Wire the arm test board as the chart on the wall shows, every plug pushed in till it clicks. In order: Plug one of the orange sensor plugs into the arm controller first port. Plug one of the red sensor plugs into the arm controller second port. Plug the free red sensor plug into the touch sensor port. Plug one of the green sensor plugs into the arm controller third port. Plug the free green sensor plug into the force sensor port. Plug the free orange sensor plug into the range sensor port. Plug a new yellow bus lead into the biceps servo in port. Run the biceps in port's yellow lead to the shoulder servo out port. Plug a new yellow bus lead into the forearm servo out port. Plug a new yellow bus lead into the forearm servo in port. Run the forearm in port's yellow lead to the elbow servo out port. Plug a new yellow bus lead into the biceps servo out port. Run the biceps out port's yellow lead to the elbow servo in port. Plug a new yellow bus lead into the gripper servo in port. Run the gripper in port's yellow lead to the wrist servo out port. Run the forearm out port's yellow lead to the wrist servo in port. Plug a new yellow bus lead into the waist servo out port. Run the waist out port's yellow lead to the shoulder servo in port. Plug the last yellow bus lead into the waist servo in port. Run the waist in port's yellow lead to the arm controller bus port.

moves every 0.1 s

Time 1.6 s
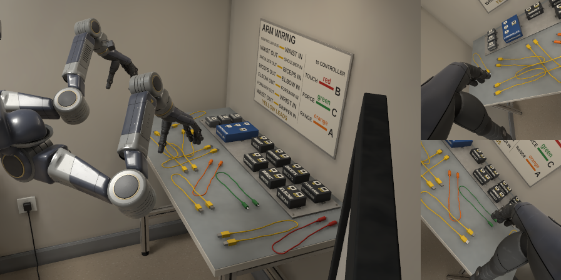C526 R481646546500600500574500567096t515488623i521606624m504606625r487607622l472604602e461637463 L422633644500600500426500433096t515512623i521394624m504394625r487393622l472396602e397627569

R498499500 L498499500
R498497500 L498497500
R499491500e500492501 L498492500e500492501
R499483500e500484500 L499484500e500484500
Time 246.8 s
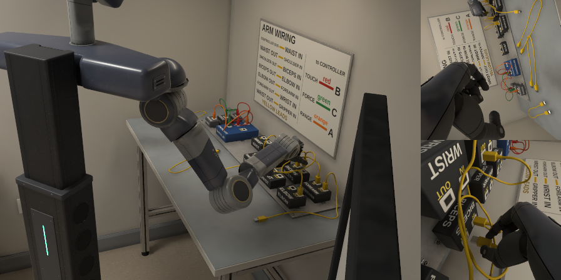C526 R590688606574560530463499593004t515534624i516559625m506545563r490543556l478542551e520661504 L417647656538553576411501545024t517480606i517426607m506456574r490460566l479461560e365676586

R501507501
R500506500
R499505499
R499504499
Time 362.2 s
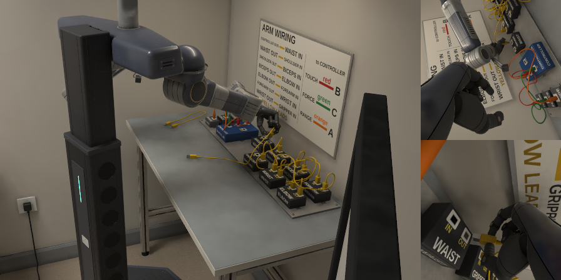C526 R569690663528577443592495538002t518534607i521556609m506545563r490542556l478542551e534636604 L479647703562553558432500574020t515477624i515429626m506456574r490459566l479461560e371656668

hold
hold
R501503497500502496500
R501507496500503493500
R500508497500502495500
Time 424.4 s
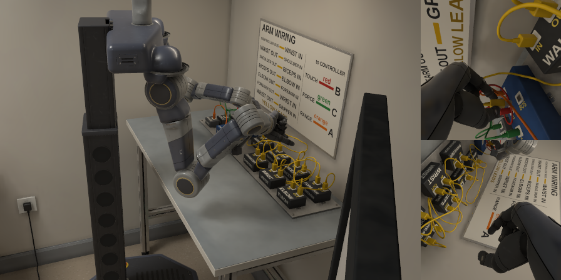C526 R566647565583553518479500598019t515523625i516571625m506543574r490540566l479539560e491677549 L543685694469572562411501454002t513467624i517444626m507455563r490457556l478458551e478657702

L500503501500500500500
Li502513496
hold
hold
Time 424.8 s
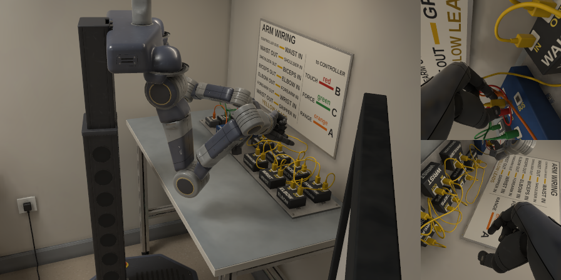C526 R566647565583553518479500598019t515523625i516571625m506543574r490540566l479539560e491677549 L543685694469572562411501454002t514467624i517444626m507455563r490457556l478458551e478657702

hold
hold
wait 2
L500504500503500495500
L500508501506499490500
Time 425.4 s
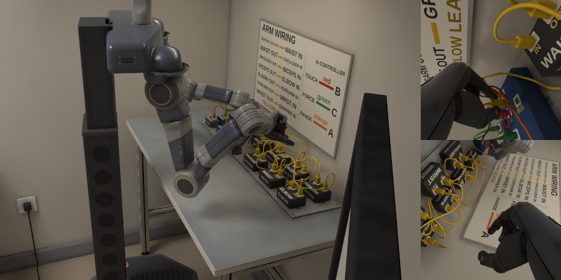C526 R566647565583553518479500598019t515523625i516571625m506543574r490540566l479539560e491677549 L544687694472572564412507454002t514467624i517444626m507455563r490457556l478458551e477657701

L499508501504499493500
L499506500
L500505499
L499504498
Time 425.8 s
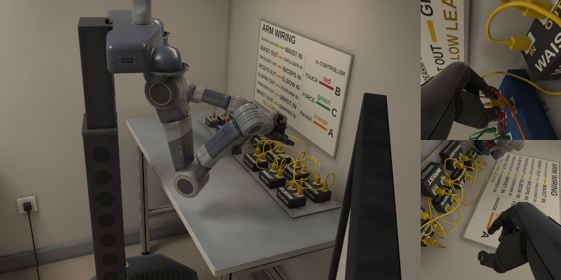C526 R566647565583553518479500598019t515523625i516571625m506543574r490540566l479539560e491677549 L544689694475571566412512453002t513467624i517444626m507455563r490457556l478458551e475659701

L499503497
L499503497t503486496i501515494
Lt504484495i502517493
L498502499t504482494i503520492
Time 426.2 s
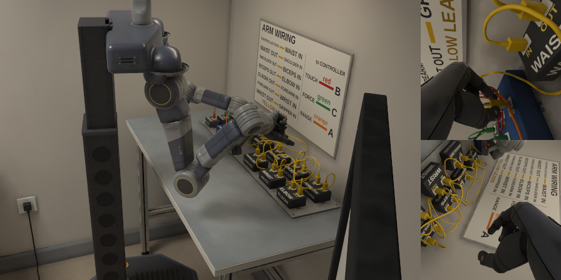C526 R566647565583553518479500598019t515523625i516571625m506543574r490540566l479539560e491677549 L544690693475571566412512454002t513466624i517444626m507455563r490457556l478458551e476659700

Lt504479493i504521491
Lt504477492i503524489
hold
L498500500496500498500t505477492i505525489
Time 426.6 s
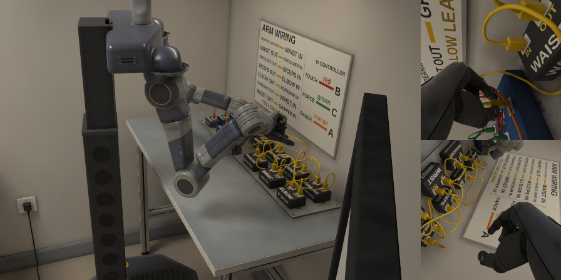C526 R566647565583553518479500598019t515523625i516571625m506543574r490540566l479539560e491677549 L544690693475572565412512453001t512465624i517444626m507455563r490457556l478458551e475659700

L497498500489500495500i504525488
L496497500483500493500
L496497501481500492500
L497498501481500491500e474505502
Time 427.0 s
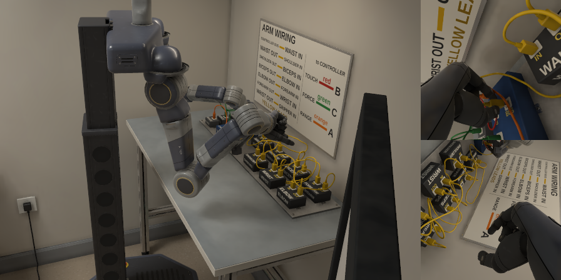C526 R565647565583553518479500598019t515523625i516571625m506543574r490540566l479539560e491677549 L543690693484588545414510450001t513465624i516444626m507455563r490457556l478458551e467662701

L497498501481500491500
L498500501484500493500
L498503499491500497500
L499505498
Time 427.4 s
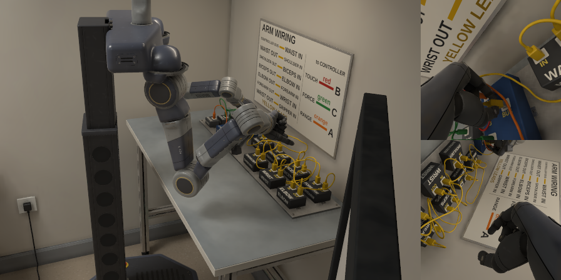C526 R565647565583553518479500598019t515523625i516571625m506543574r490540566l479539560e491677549 L543690694491595529415507449001t512465624i516444626m507455563r490457556l478458551e458664701

L499507497
L499507497
hold
hold
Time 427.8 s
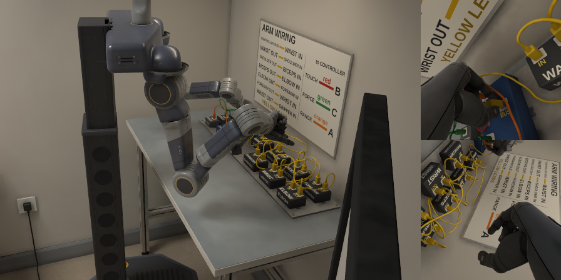C526 R565647565583553518479500598019t515523625i516571625m506543574r490540566l479539560e491677549 L543691694491595529415507449001t512465624i516444626m507455563r490457555l478458551e457664700

L499504497500501499500
L499504496501501498500t507468485i507534482
L499505496501501497500t508466484i508536480
L499505496
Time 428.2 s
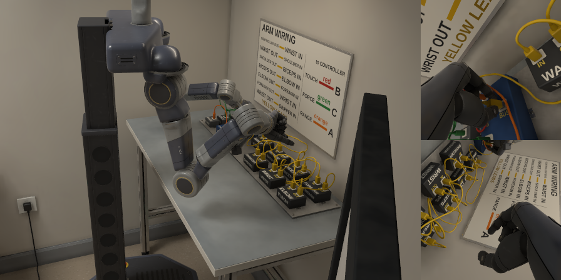C526 R565647565583553518479500598019t515523625i516571625m506543574r490540566l479539560e491677549 L543691693495595531415512449000t511464624i516444626m507455563r490457556l478458551e456665700

L498505497500500499500t508466484
L499507498
L499509498
L498511497
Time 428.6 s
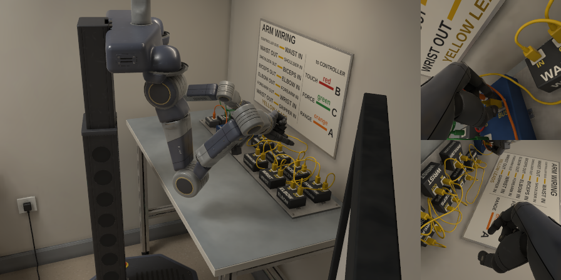C526 R565647565583553518479500598019t515523625i516571625m506543574r490540566l479539560e491677549 L543691693496595532415513449000t510464623i516443626m507455563r490457556l478458551e455665699

L498513498
L498514498
L498513499
L498513499
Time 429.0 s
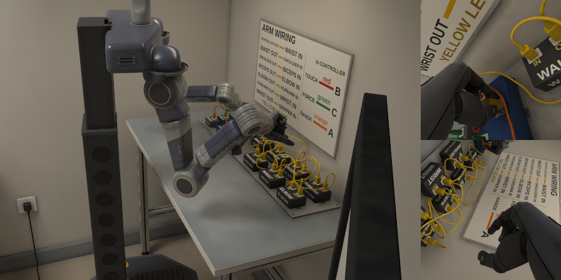C526 R565647565583553518479500598019t515523625i516571625m506543574r490540566l479539560e491677549 L543693692497595532415514449000t509463623i516443626m507455563r490457556l478458551e454666698

L498514499
L498515499
hold
hold
L498506500499500501500t510469486i508537480
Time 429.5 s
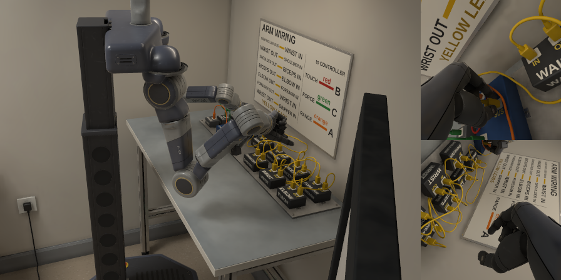C526 R565647564583553518479500598019t515523625i516571625m506543574r490540566l479539560e491677549 L543693692497595532415514449000t508462623i516443627m507455563r490457556l478458551e454666698

L499498499500500500500t509479492i505527487m500500502r500501502l500501501e502498503
L499498499t507499499i501505496m500501505r500502506l501502505
L498497499t506513502i499489499m500503508r500501506l500501506
L498489497t506514501i499486499m500501508r500501508l501502507
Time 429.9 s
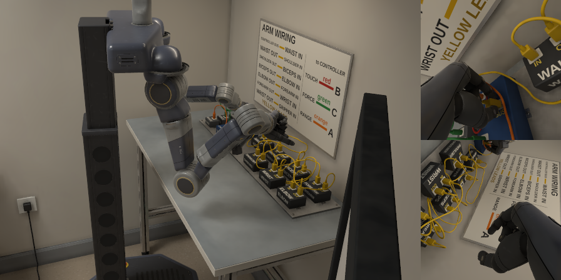C526 R566647565583553518479500598019t515523625i516571625m506543574r490540566l479539560e491677549 L543693692497595532415514449003t512466623i516440625m507456568r490459560l478460555e454666699

L498479496t504514501i499486500r500501506
L497470496t501506500i500493500m500499503
L494463496t500501500i500499500m500500502l500500501
L489456495501505502500t499499500i500502500e515487514
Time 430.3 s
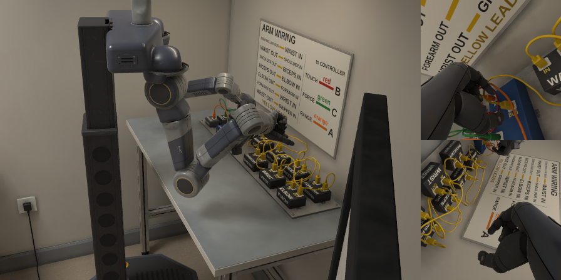C526 R566647565583553518479500598019t515523625i516571625m506543574r490540566l479539560e491677549 L542680691497595532415515449021t516478624i515428625m507456573r490460566l479461559e459664701

L483452494502511504500e512482519
L478456494503519506500e503482520
L475463494504526508500e494482520
L474471494506527508500e488483518
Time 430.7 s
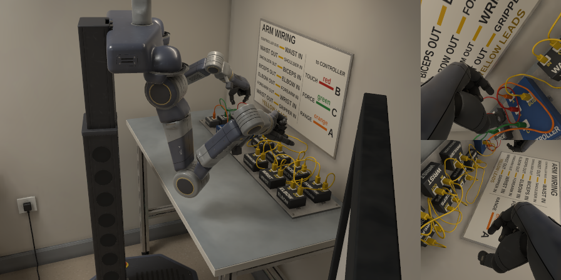C526 R566647565583553518479500598019t515523625i516571625m506543574r490540566l479539560e491677549 L533661688499593537404509475019t515477624i515430625m507457574r490460566l478461560e460656709

L475478493506526507500
L475483492505523506500
L477487493505518505500
L486493495503510503500
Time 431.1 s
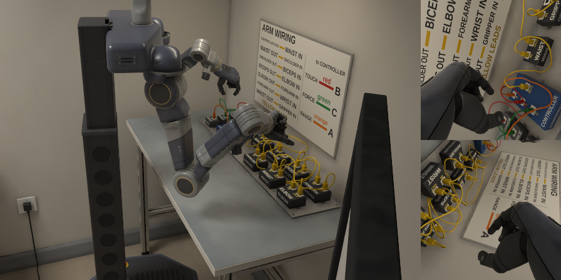C526 R565647565583553518479500598019t515523625i516571625m506543574r490540566l479539560e491677549 L523653686505589545401501510019t515477624i515430625m507457574r490460566l478461560e454651714

hold
hold
hold
B499500500
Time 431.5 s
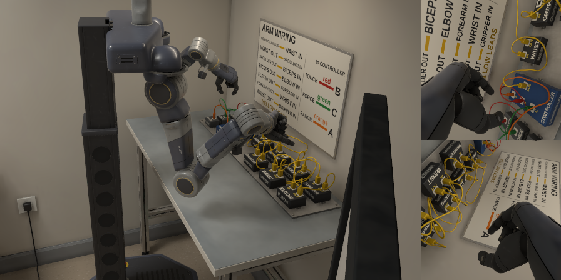C526 R566647565583553518479500598019t515523625i516571625m506543574r490540566l479539560e491677549 L522652685505589545401500513019t515477624i515430625m507457574r490460566l478461560e453651714

B492499500
B478496500
B464493500
B453491500
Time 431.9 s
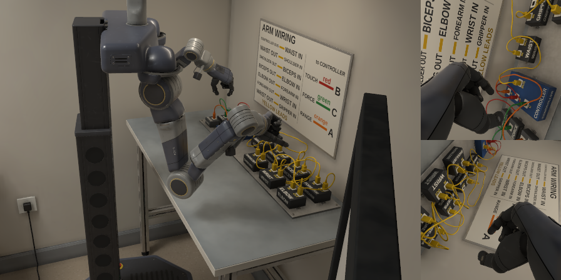C526 R558648562583554518479500598019t515523625i516571625m506543574r490540566l479539560e483677546 L515653683505589545401499512019t515477624i515430625m507457574r490460566l478461560e445651711

B447490501
B446490501
B450491500
B460493500
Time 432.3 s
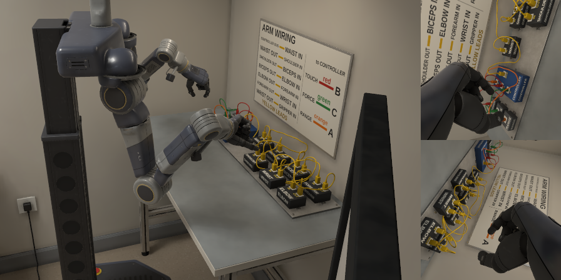C526 R535647552583553518479500598019t515523625i516571625m506543574r490540566l479539560e461677537 L491652672506589545401500512019t515477624i515430625m507457574r490460566l478461560e423651702

B473495500
L502501502500500500500 B487498500
hold
hold
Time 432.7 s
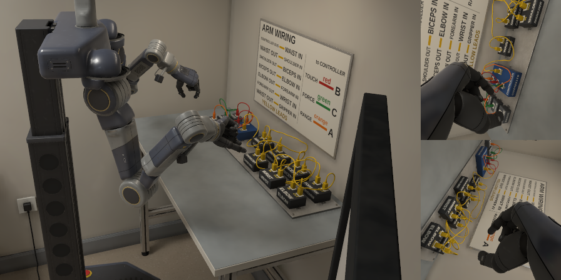C526 R528647549583553518479500598019t515523625i516571625m506543574r490540566l479539560e454677534 L484652670506589545401500512019t515477624i515430625m507457574r490460566l478461560e416651699

hold
hold
hold
hold
